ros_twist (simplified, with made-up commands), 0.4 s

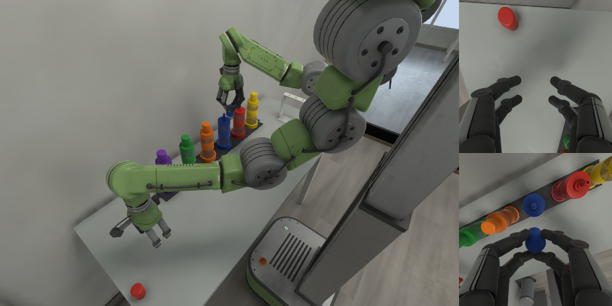R 497 3 1009, -1 0 -100, -38 -92 1, 15, tips 19 -15 146, 18 16 146, -18 3 139, -18 -9 143. L 374 514 863, 1 -2 -100, 100 2 1, 47, tips 19 31 146, 18 -31 147, -18 -31 146, -18 32 146. Base. Camera -3 630 1507, 45 -57 -69, -77 -64 2

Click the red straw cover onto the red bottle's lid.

right_twist: {linear: {x: 0.000, y: 0.000, z: 0.000}, angular: {x: 0.00, y: 0.00, z: 0.00}}
right_gripper: {position: 0.000}
right_thumb: {thumb_x: 0.000, thumb_y: 0.000, thumb_z: 0.000}
right_index: {index_x: 0.000, index_y: 0.000, index_z: 0.000}
right_middle: {middle_x: 0.002, middle_y: 0.000, middle_z: 0.000}
right_ring: {ring_x: 0.000, ring_y: 0.000, ring_z: 0.000}
left_twist: {linear: {x: -0.103, y: 0.196, z: -0.038}, angular: {x: 0.01, y: 0.01, z: 0.71}}
left_gripper: {position: 0.047}
left_thumb: {thumb_x: 0.000, thumb_y: 0.000, thumb_z: 0.000}
left_index: {index_x: 0.000, index_y: 0.000, index_z: 0.000}
left_middle: {middle_x: 0.000, middle_y: 0.000, middle_z: 0.000}
left_ring: {ring_x: 0.000, ring_y: 0.000, ring_z: 0.000}
cmd_vel: {linear: {x: 0.000, y: 0.000}, angular: {z: 0.000}}
